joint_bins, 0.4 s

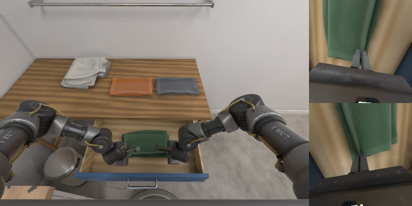R joints 62 13 -126 97 -35 -48 71, 393 -79 724, 31 14 -94, 95 -1 31, 3. L joints 60 25 -124 103 -28 -49 57, 387 143 725, 31 -14 -94, -95 1 -31, 6. Torso joints 831. Base. Head 0 52. Camera 125 0 1520, 61 0 -79, 0 -100 0

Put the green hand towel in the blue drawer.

128 129 129 131 125 126 130 55 129 129 129 131 126 127 130 56 128 128 128 128 128 128
